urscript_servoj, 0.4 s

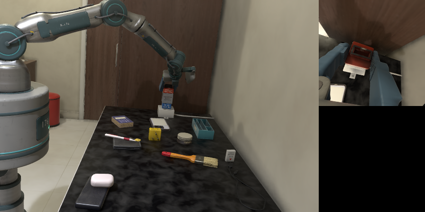R joints -23 64 61 61 46 69, 711 453 978, 9 72 -69, 99 -1 12, 57. Torso joints 266. Base. Camera 510 -1117 1309, 8 96 -27, 99 -6 10
servoj([-0.3966, 1.1170, 1.0670, 1.0562, 0.8036, 1.2093])
rq_move(93)
set_torso([0.266])
set_base([0.000, 0.000, 0.0000])

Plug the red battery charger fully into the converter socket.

servoj([-0.3924, 1.1098, 1.0771, 1.0758, 0.8156, 1.1996])
rq_move(122)
set_base([0.000, 0.000, -0.0002])
